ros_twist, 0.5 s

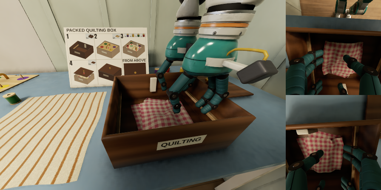R 462 -161 97, 1 0 -100, 0 -100 0, 50, tips 0 -34 145, 12 33 147, -12 33 147. L 354 -155 99, 1 1 -100, 0 100 1, 50, tips 0 34 146, 12 -33 147, -12 -33 147. Base. Head -9 34. Camera 196 -13 255, 82 -12 -57, -15 -99 0

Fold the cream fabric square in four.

right_twist: {linear: {x: 0.003, y: 0.019, z: 0.131}, angular: {x: 0.00, y: 0.00, z: -0.47}}
right_gripper: {position: 0.050}
right_thumb: {thumb_x: 0.000, thumb_y: 0.000, thumb_z: 0.000}
right_index: {index_x: 0.000, index_y: 0.000, index_z: 0.000}
right_middle: {middle_x: 0.000, middle_y: 0.000, middle_z: 0.000}
left_twist: {linear: {x: 0.035, y: 0.109, z: 0.131}, angular: {x: -0.01, y: 0.02, z: -0.45}}
left_gripper: {position: 0.051}
left_thumb: {thumb_x: 0.000, thumb_y: 0.000, thumb_z: 0.000}
left_index: {index_x: 0.000, index_y: 0.000, index_z: 0.000}
left_middle: {middle_x: 0.000, middle_y: 0.000, middle_z: 0.000}
cmd_vel: {linear: {x: 0.000, y: 0.000}, angular: {z: 0.000}}
head: {pan: 0.00, tilt: 0.00}
